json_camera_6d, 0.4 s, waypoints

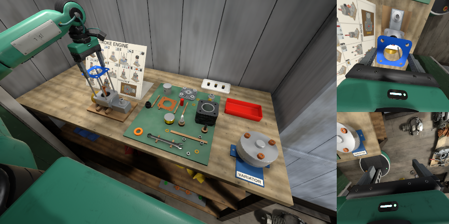R 521 143 270, 0 69 73, 93 27 -26, 110. L -331 -193 611, 0 69 73, -36 68 -64, 91. Base. Head 22 46. Camera 549, 0 -69 -73
{"right": {"position": [0.521, 0.143, 0.270], "rotation": [0.372, -0.673, 0.639, 0.928, 0.270, -0.256], "gripper": 0.110}, "left": {"position": [-0.331, -0.193, 0.611], "rotation": [0.933, 0.261, -0.247, -0.359, 0.677, -0.642], "gripper": 0.091}, "base": [0.000, 0.000, 0.000], "head": [0.381, 0.810]}

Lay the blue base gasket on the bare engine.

{"right": {"position": [0.521, 0.143, 0.270], "rotation": [0.373, -0.673, 0.638, 0.928, 0.271, -0.256], "gripper": 0.110}, "left": {"position": [-0.331, -0.184, 0.619], "rotation": [0.933, 0.261, -0.246, -0.359, 0.679, -0.640], "gripper": 0.086}, "base": [0.000, -0.001, 0.000], "head": [0.379, 0.810]}
